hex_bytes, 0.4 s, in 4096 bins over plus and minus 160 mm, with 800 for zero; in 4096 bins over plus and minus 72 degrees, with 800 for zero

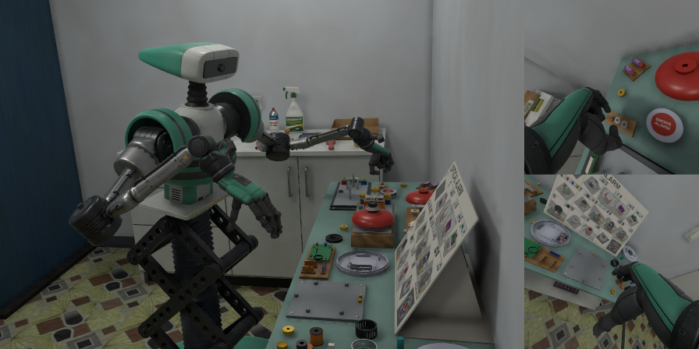R -50 455 1149, 0 100 -1, 92 0 -39, 96, tips 15 -12 123, 21 106 124, 4 106 125, -13 107 122, -28 104 102. L 408 587 1937, 0 100 0, -85 0 -53, 15, tips 17 -26 106, 17 -68 107, 7 -44 74, -10 -40 66, -21 -39 60. Base. Camera 648, -2 28 96, 100 7 0

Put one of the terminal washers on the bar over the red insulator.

80080080080080080000080080080080080080080080080080080080080080080080280389F800800800D7F800800800800800800800800800800800800800800800800800800
